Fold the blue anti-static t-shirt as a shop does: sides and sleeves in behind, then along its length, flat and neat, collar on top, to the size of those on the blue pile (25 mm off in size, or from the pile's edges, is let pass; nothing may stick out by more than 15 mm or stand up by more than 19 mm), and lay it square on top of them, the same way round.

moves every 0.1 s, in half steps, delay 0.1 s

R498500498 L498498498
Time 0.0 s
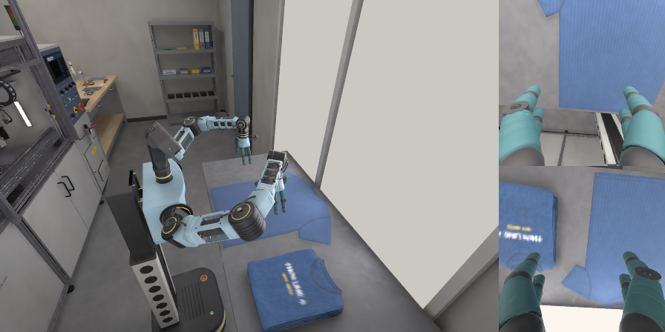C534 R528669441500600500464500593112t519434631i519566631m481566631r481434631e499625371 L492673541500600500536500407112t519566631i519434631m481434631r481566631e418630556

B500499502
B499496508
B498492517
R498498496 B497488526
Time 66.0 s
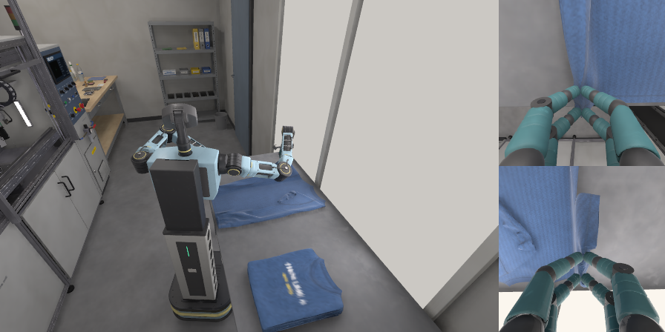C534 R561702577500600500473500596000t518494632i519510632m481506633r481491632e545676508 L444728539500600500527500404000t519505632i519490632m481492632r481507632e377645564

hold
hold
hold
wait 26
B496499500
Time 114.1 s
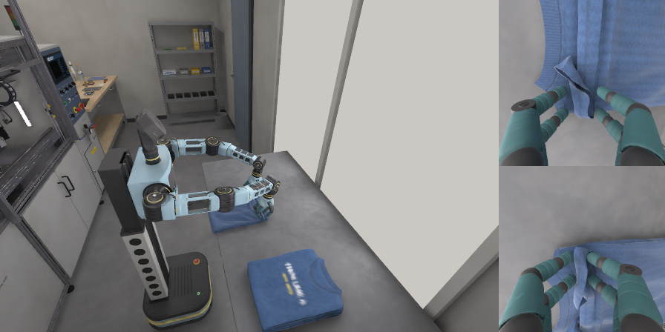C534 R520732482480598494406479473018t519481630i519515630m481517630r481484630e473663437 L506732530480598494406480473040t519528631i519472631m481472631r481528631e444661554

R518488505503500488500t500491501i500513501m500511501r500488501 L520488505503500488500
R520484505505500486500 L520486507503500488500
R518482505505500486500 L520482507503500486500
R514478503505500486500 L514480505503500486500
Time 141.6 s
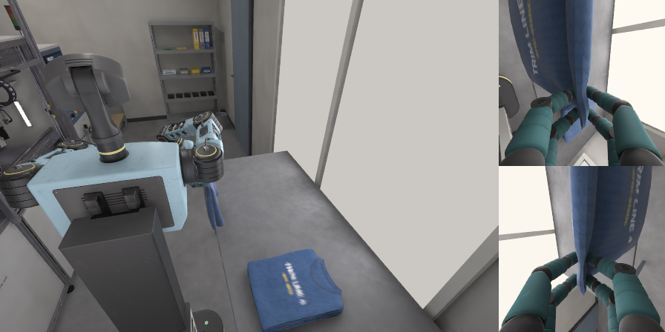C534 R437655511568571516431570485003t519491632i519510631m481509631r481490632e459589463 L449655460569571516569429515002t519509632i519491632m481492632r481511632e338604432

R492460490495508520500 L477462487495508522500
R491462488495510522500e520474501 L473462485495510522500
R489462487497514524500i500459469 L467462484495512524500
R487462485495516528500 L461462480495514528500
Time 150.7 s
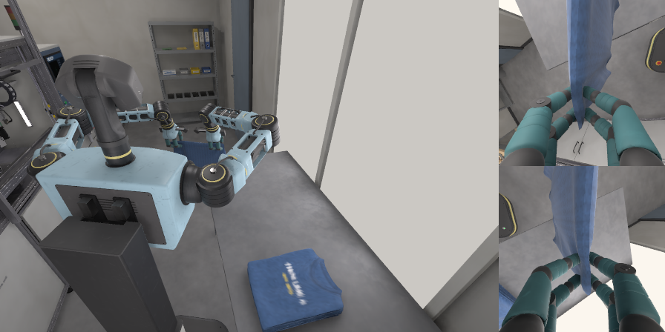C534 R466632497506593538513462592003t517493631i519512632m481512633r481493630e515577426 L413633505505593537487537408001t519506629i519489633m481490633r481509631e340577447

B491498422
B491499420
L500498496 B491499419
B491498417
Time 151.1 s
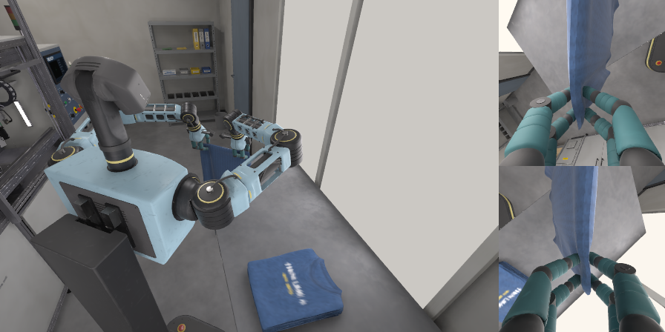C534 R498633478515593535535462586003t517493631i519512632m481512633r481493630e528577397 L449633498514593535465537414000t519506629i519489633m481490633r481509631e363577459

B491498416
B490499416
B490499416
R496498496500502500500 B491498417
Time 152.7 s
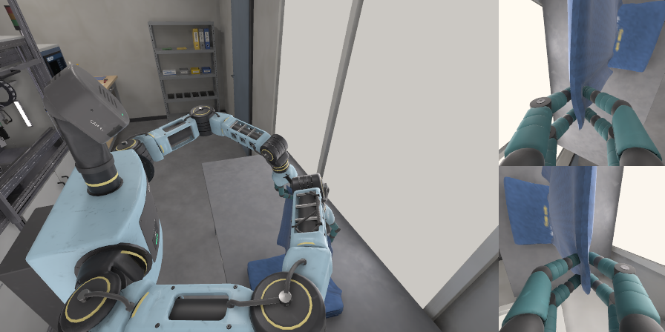C534 R556632360536593511588462528003t517493631i519512632m481512633r481493630e513577284 L541633411536593512412537472001t519506629i519489633m481490633r481509631e458577451

B497499469
B497500476
B498500483
B499500489
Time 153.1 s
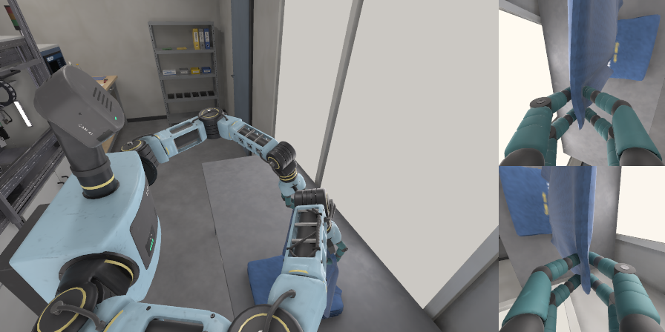C534 R556632347537593508590462520003t517493631i519512632m481512633r481493630e505577273 L545633398537593508410537480001t519506629i519489633m481490633r481509631e466577445

hold
hold
hold
hold
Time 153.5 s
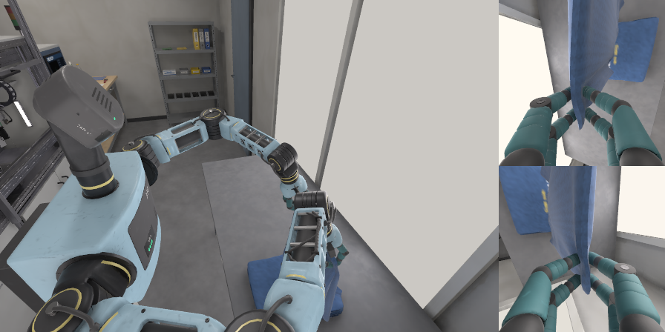C534 R556632345537593507591462519003t517493631i519512632m481512633r481493630e504577271 L546633397537593508409537481001t519506629i519489633m481490633r481509631e468577444

hold
hold
hold
hold
hold
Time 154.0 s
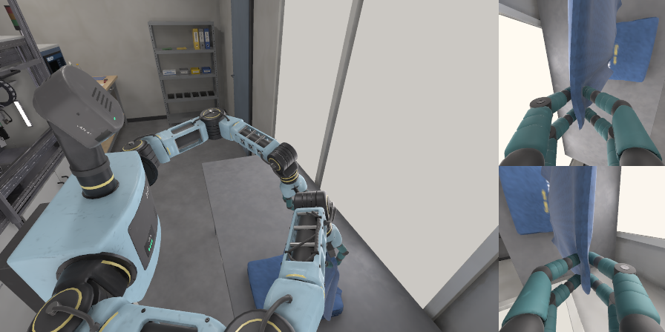C534 R556632345537593507591462519003t517493631i519512632m481512633r481493630e504577271 L545633397537593508409538481001t519506629i519489633m481490633r481509631e468577444

hold
hold
hold
hold
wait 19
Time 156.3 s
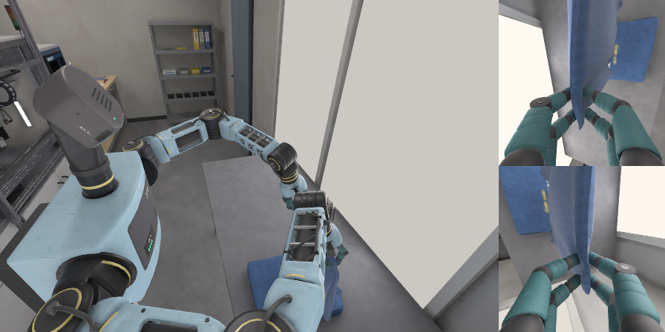C534 R556632345537593507591462519003t517493631i519512632m481512633r481493630e504577271 L545633397537593508409537481001t519505629i519489633m481490633r481509631e468577444

hold
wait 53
Re500508504 Le502508496
hold
Re500516504 Le502516496
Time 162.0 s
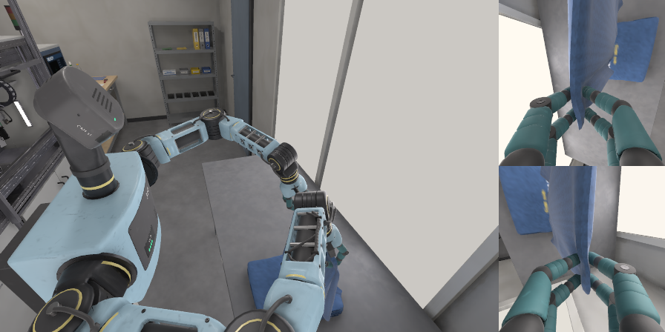C534 R556633345537593507591462519003t517493631i519512632m481512633r481493630e504577271 L545633397537593508409538481001t519505629i519489633m481490633r481509631e468578444

R498494500e498518504 L498496500e502518496
Re498522504 Le500522496
Re498524506 Le500524494
Re498526506 Le500524494
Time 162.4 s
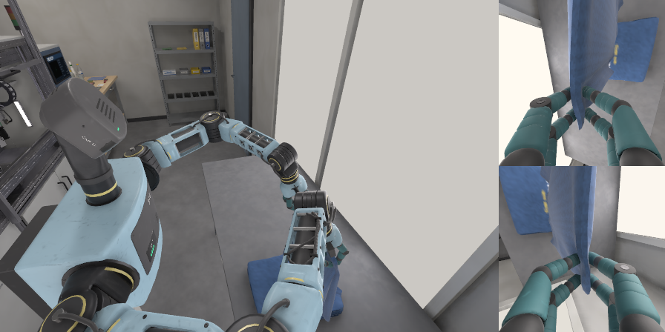C534 R556632345537593507591462519003t517493631i519512632m481512633r481493630e503580272 L546633397537593508409538481001t519505629i519489633m481490633r481509631e468580444

Re498528506 Le500528494
Re496528506 Le500530492
Re496530508 Le502532492
Re496532508 Le502532490
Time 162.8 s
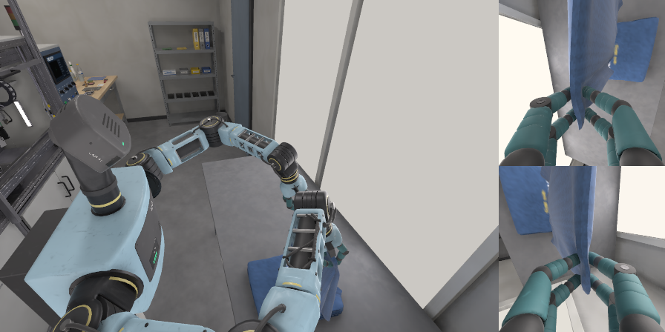C534 R556632345537593507591462519003t517493631i519512632m481512633r481493630e503584272 L545633397537593508409537481001t519505629i519489633m481490633r481509631e467585443

Re496532508 L496496500e502532490
Re496532510 Le502532490
Re496532510 Le501532488
Re496534510 Le501532488
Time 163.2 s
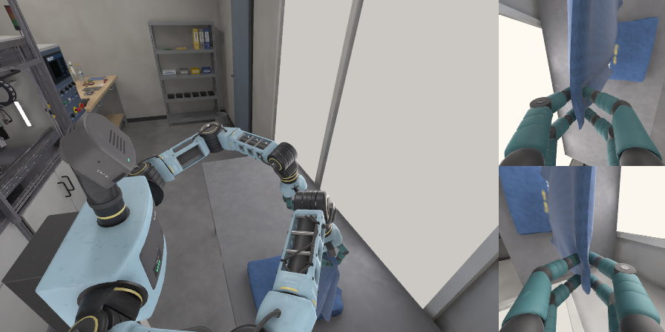C534 R556632345537593507591462519003t517493631i519512632m481512633r481493630e502590273 L545632397537593508409537481001t519505629i519489633m481490633r481509631e467590442

Re497534512 Le501532486
Re497534512 Le501534486
Re495532514 Le501534486
Re495532514 Le501534484
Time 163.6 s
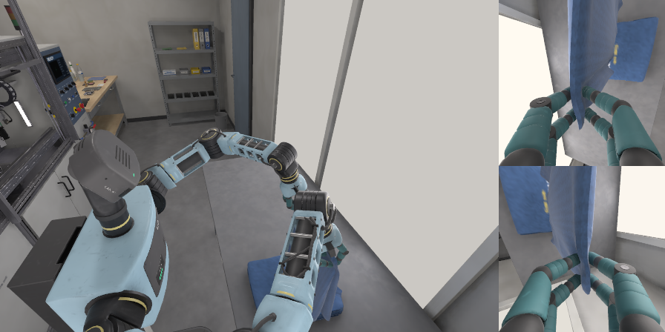C534 R556632345537593507591462519003t517493631i519512632m481512633r481493630e501595274 L545632397537593508409537481001t519505629i519489633m481490633r481509631e467596440

Re495534516 Le501534482
Re495536516 Le503534482
R496500498e495534516 Le503534482
Re495532518 Le503532480
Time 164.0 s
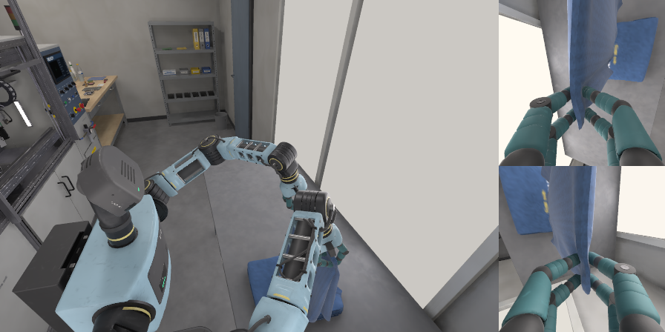C534 R556632345537593507591462519003t517493631i519512632m481512633r481493630e500601276 L545632397537593508409537481001t519505629i519488633m481490633r481509631e466601438

Re495530518 L498500498e503530480
Re495526516 Le501526482
Re497522514 Le501522486
R498500500e497518512 L496500500e501518488
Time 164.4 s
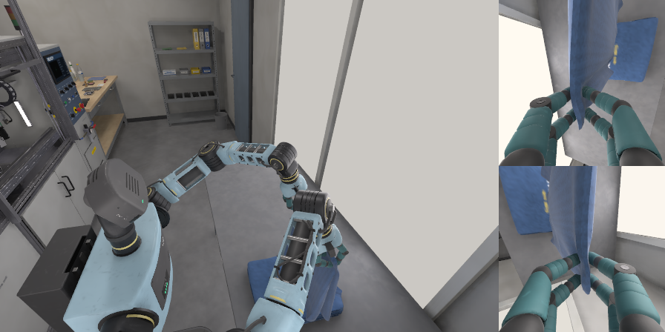C534 R556632345537593507591462519003t517493631i519512632m481512633r481493630e499606279 L545632397536593508409537481001t519505629i519488633m481490633r481509631e466606435

Re499514512 Le502514490
hold
R496500498e498508506 Le504510492
hold
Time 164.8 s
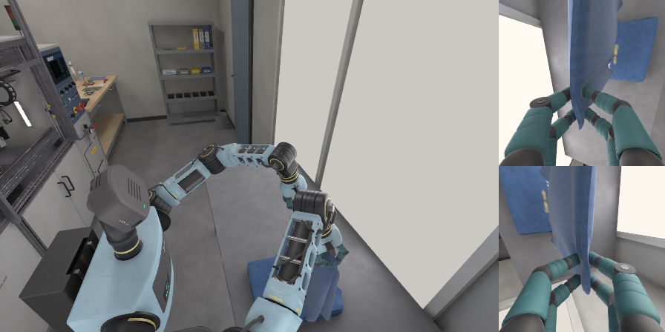C534 R556632346537593507591462519003t517493631i519512632m481512633r481493630e498608280 L545632397537593508409537481001t519505629i519488633m481490633r481509631e466609434

hold
hold
hold
hold
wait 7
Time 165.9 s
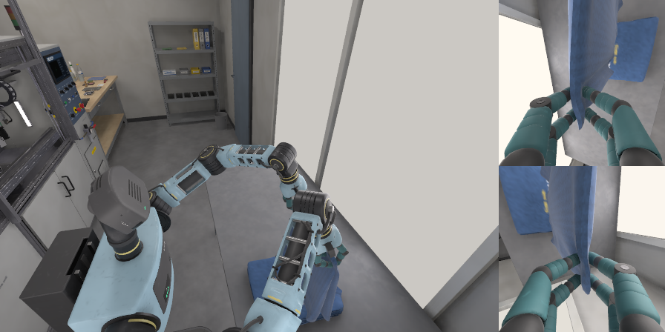C534 R556632345537593507591462519003t517493631i519512632m481512633r481493630e498609280 L545633397537593508409537481001t519505629i519488633m481490633r481509631e466610433

hold
hold
hold
hold
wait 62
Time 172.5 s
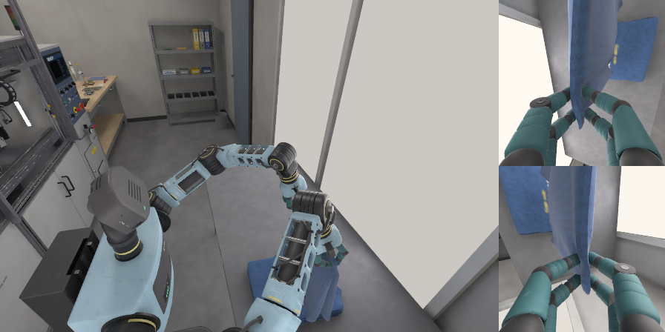C534 R556632345537593507591462519003t517493631i519512632m481512633r481493630e498609280 L545633397537593508409537481001t519505629i519488633m481490633r481509631e466610433

hold
hold
hold
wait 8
R504498504502500498500 L504498502500500498500
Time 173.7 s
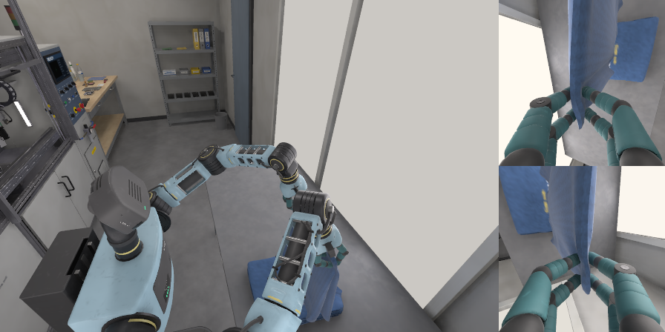C534 R556632345537593507591462519003t517493631i519512632m481512633r481493630e498609280 L545633397537593508409537481001t519505629i519488633m481490633r481509631e466610433

R512498507502500496500 L510498506502500494500
R521500511502500492500 L519498511502500492500
R527500513502500490500 L523498515502500490500
R531500517503500488500 L529500517501500488500
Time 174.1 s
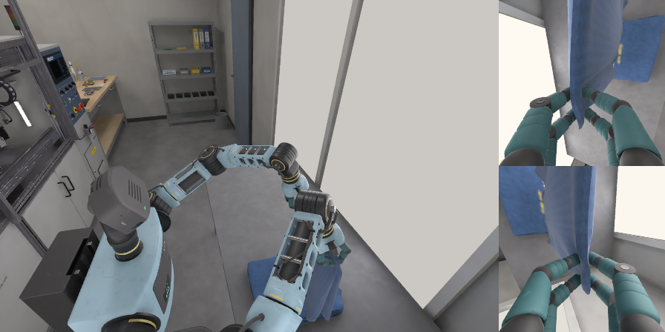C534 R559633347540591508589460519003t517493631i519512632m481512633r481493630e498609282 L548632398539592509410540481001t519505629i519488633m481490633r481509631e467610433

R535498518503500486500 L533500518503500486500
R539498520503500484500 L537498520503498484500
R543500522505500484500 L541498522505498482500
R547500522505498482500 L543498524505500482500
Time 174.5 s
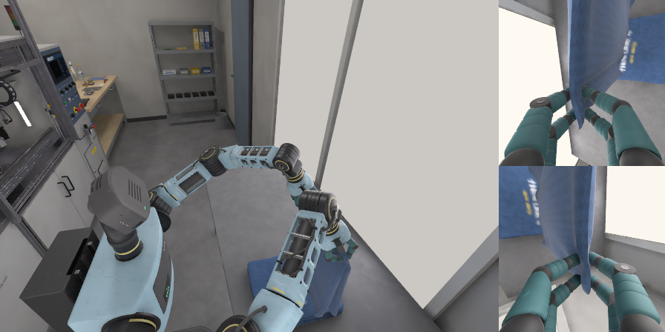C534 R566632350547588510586452518003t517493631i519512632m481512633r481493630e499610285 L555633401546588510414548481001t519505629i519488633m481490633r481509631e467611433

R549500524505498480500 L547500524505500480500
R549498524505498480500 L547500524503500480500
R549498526505500480500 L547500524503498480500
R551498526505500478500 L547498526505498478500m500544465
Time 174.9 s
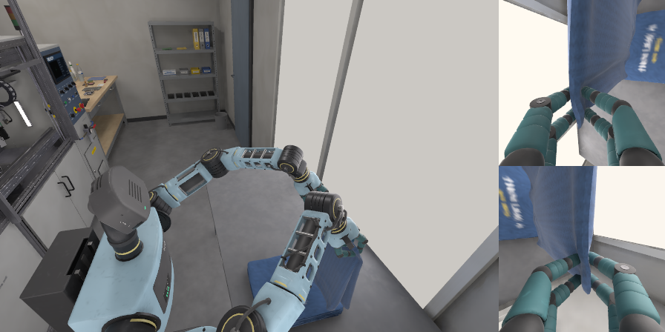C534 R575633355555582513580443518003t517493630i519512632m481512633r481494630e500612290 L564633406556582512420557482001t519505629i519488633m481490633r481509631e468612432

R551500526505500478500 L549498526505498478500
R553502525505498478500 L551502524505500478500
R555506523507498476500 L551506524505500478500
R557510525507498476500e502518534 L553510523507498476500
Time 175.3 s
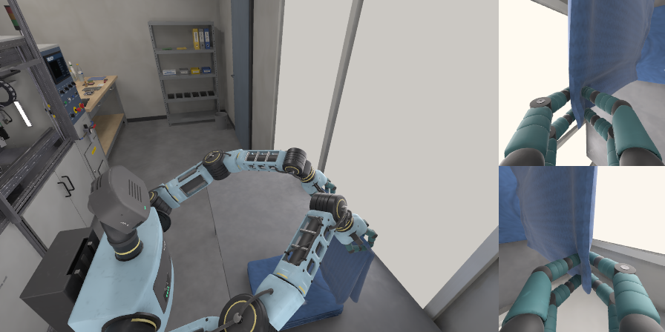C534 R585633359565575515573434517003t517493630i519512632m481512633r481494630e500614296 L573633410565575515427567483001t519505629i519488633m481489633r481508631e470614432

R555516525507498476500 L551514526507498476500
R553518523507498478500r500536472 L549520524505498478500
R547520520505500480500 L543522522505500480500
R539522516505500482500 L537524516503500484500
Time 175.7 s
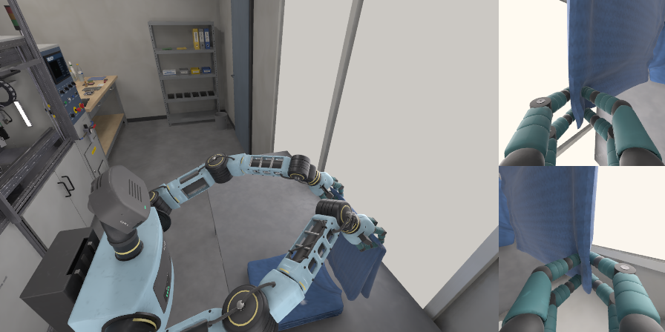C534 R596636364573566518564424516003t517493630i519512632m481512633r481494629e501618302 L583636415574565518437576484001t519505629i519488633m481489633r481508631e472617431

R529524513503500484500 L529522513503500486500
R520524509503500488500 L520524507503500488500
R514524503504500490500 L512524503
R508526502 L508524502502500492500
